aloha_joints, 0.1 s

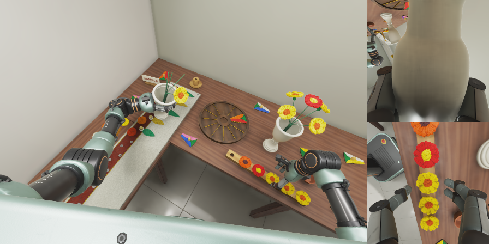R joints -11 31 98 38 -82 33, 381 -365 70, 7 13 -99, 87 -49 0, 66, tips 0 -42 146, 12 41 147, -12 41 146. L joints 28 9 43 -76 75 -33, 629 113 238, 39 -92 1, 89 38 25, 43, tips 0 35 143, 12 -22 143, -12 -29 145. Torso joints 854. Base. Camera 124 8 823, 54 6 -84, 12 -99 0
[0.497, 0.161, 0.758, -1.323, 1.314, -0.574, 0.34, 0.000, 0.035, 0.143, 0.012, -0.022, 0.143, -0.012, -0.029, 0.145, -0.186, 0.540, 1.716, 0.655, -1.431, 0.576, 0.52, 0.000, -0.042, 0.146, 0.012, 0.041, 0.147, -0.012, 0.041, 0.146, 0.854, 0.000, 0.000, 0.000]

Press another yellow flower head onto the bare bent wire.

[0.495, 0.161, 0.765, -1.328, 1.312, -0.570, 0.22, 0.000, 0.003, 0.134, 0.012, -0.006, 0.139, -0.012, -0.003, 0.137, -0.182, 0.523, 1.691, 0.641, -1.417, 0.560, 0.52, 0.000, -0.042, 0.145, 0.012, 0.041, 0.146, -0.012, 0.040, 0.146, 0.854, 0.000, 0.000, 0.000]
